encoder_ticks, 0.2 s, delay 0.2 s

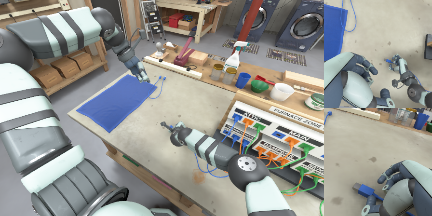R joints 79 -22 62 56 34 36 8, 529 233 20, 14 55 -82, 97 -24 0, 16, tips 14 19 90, 14 59 91, 5 36 62, -8 34 55. L joints 163 49 18 90 53 -56 4, 461 329 348, -19 -80 -57, -58 -37 72, 19, tips 14 -17 90, 14 -62 91, 5 -36 63, -9 -34 55. Torso joints 828. Base. Head 33 48. Camera 121 47 679, 56 37 -74, 55 -84 0
2945,1800,2751,2680,2440,2459,2140,16,14,19,90,14,59,91,5,36,62,-8,34,55,3897,2610,2249,3074,2656,1414,2098,19,14,-17,90,14,-62,91,5,-36,63,-9,-34,55,828,0,0,2048,2424,2590

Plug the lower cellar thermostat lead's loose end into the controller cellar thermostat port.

2918,1792,2764,2642,2420,2455,2092,15,14,20,91,14,59,92,5,37,63,-8,34,55,3897,2609,2249,3073,2656,1413,2097,19,13,-17,91,13,-62,91,5,-36,62,-9,-34,55,827,0,0,2048,2423,2590
